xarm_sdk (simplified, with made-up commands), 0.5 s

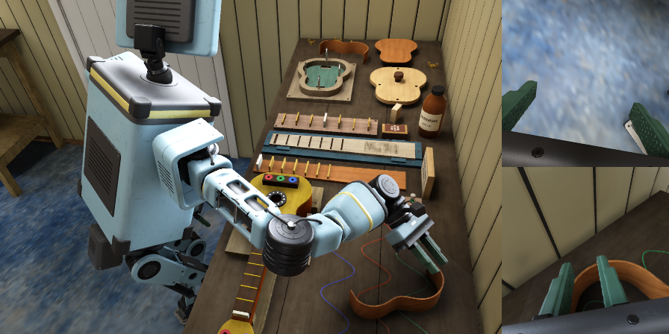R 369 -747 976, 3 -86 -51, -99 -10 11, 28. L 260 272 361, 38 -36 -85, -70 -72 -1, 110. Base. Camera -246 -996 1825, 39 64 -66, 80 -59 -10
right.set_servo_cartesian([369.0, -747.5, 975.6, 167.8, -58.4, -73.8])
right.set_gripper_position(219)
left.set_servo_cartesian([259.6, 272.1, 361.0, -179.3, -31.7, -44.5])
left.set_gripper_position(850)
base.move(0.0, 0.0, 0.0)

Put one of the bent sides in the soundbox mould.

right.set_servo_cartesian([346.3, -759.5, 972.8, 169.0, -47.1, -55.9])
left.set_servo_cartesian([259.6, 271.9, 361.2, -179.3, -31.7, -44.6])
base.move(0.2, 0.2, 0.0)
